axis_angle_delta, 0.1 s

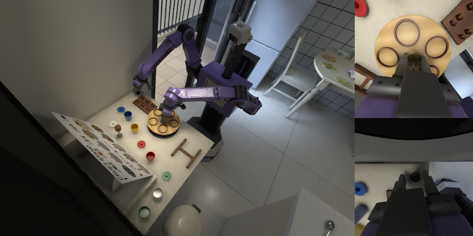R 469 -431 37, 9 -33 -94, -97 -24 -1, 48. L 530 -104 71, 11 -14 -98, -79 -61 -1, 33. Base. Camera 1000 298 885, -52 -33 -79, -67 73 14

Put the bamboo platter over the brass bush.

right position: 0.0 -0.1 -1.5; rotation: 0.14 0.99 -0.04 0.1
left position: 0.1 0.0 0.0; rotation: 0.01 0.01 -1.00 1.0; gripper: 2.3
base: 0.0 0.0 0.0
